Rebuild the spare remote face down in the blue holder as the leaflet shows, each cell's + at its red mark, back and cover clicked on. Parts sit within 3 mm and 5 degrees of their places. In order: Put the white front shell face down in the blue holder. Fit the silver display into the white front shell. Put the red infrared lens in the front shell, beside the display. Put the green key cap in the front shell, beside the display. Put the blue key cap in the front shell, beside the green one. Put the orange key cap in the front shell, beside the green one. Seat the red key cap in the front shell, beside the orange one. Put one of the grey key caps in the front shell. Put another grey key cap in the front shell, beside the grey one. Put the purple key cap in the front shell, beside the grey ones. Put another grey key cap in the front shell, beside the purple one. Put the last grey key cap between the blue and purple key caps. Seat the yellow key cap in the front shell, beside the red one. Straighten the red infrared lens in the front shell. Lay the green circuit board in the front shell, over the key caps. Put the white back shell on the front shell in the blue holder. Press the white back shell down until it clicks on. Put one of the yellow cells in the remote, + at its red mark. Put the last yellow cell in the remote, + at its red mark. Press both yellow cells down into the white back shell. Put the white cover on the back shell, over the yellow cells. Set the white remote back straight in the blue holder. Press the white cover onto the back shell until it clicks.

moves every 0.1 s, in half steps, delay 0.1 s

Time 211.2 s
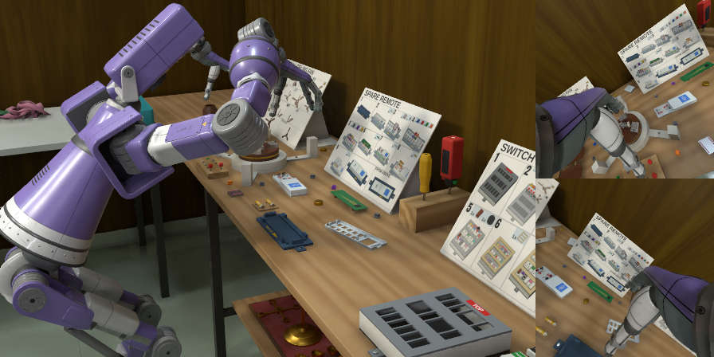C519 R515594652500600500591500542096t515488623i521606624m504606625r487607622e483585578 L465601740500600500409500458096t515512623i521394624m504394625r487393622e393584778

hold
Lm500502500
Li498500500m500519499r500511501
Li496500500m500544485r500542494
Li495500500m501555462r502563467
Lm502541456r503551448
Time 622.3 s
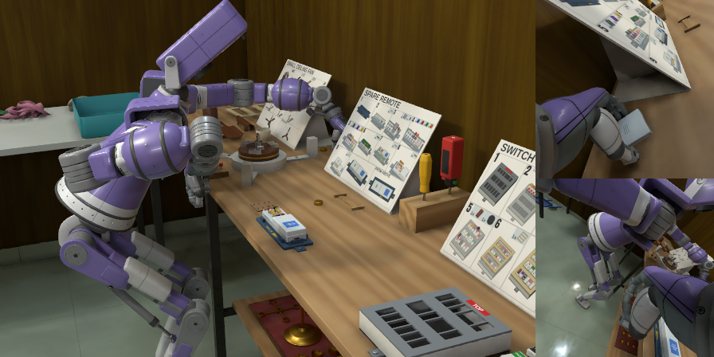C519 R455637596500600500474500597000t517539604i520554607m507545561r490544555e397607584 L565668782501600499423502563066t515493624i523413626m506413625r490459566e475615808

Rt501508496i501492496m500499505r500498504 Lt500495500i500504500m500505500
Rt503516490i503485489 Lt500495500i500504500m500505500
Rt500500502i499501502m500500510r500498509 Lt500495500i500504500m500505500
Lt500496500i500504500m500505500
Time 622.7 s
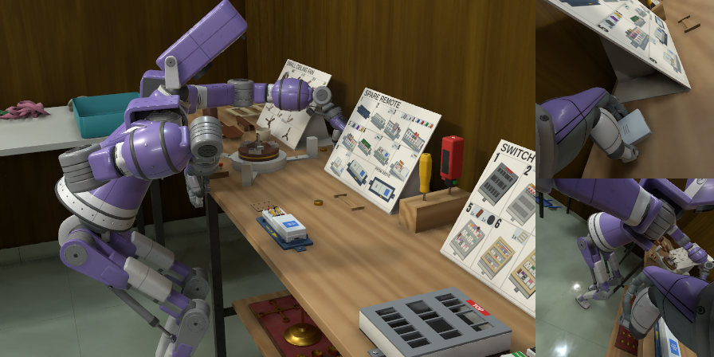C519 R455637596500600500474500597000t517541604i520551606m507544568r490541560e397607584 L565668782501600499423502563056t515488624i523417626m506418625r490459566e475615808

Rr500499506 Lt500496500i500505500m500505500
Rt500497500i500502500 Lt500501500i500505500m501500500
Rt502506496i502493495m500500498r500500498 Li500505500
Rt503515490i504485489m500500497r500500497 Lt500498500i500501500m500502500
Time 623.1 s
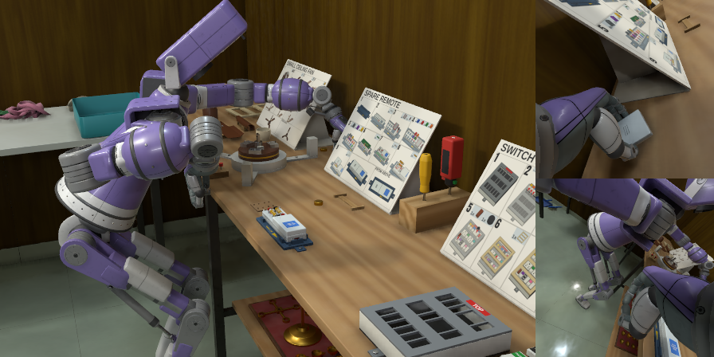C519 R455637596500600500474500597000t517540605i520553607m507544574r490540566e397607584 L565668782501600499423502563053t515489624i523422626m507420625r490459566e475615808

Rt504520486i504482485m500500497 Lt500491499i500502499m500505499r500500498
Rt502514490i502487490m500500497r500500497 Lt501485499i500503500m499507499r500500497
Rt502510494i502491494m500500497r500500497 Lt501485498i500505499
Rt502505497i502495497m500500497 Li499507499m500507498r500500497
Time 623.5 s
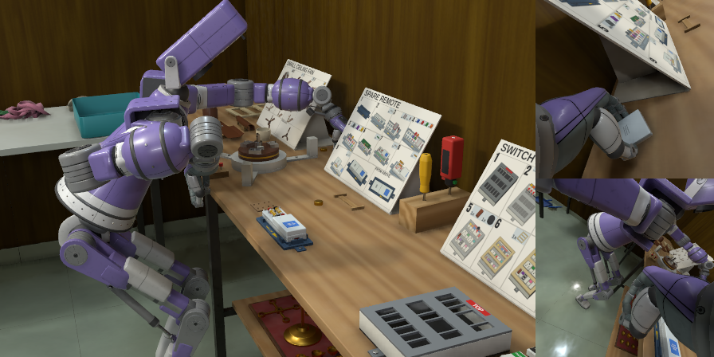C519 R455637596500600500474500597000t517541604i519551606m507544570r490540562e397607584 L565668782501600499423502563050t515486624i524421626m506421625r490459564e475615808

Rt501500499i501500499m500500497r500501497 Lm500508498r500500497
Rt500497501i499503501m500500497
Rt500497501i498503501m500500497r500501497 Lr500500497
Rr500501499
